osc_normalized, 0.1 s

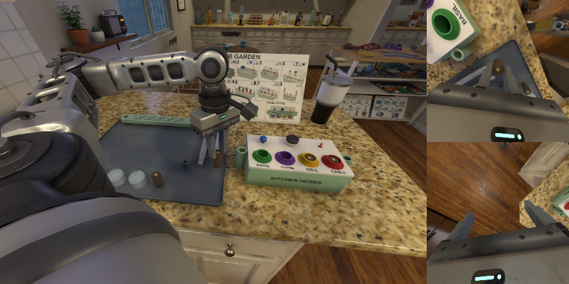R 380 -320 340, 0 0 -100, 0 100 0, 110. L 329 284 141, -1 -10 -99, -100 10 0, 25. Base. Head 46 40. Camera 99 61 438, 53 55 -64, 72 -69 0

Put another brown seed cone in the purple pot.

[0.000, 0.000, 0.000, 0.000, 0.000, 0.000, -1.00, 0.108, -0.078, 0.058, 0.000, 0.000, 0.000, 0.74, 0.000, 0.000, 0.000, 0.000, 0.000]
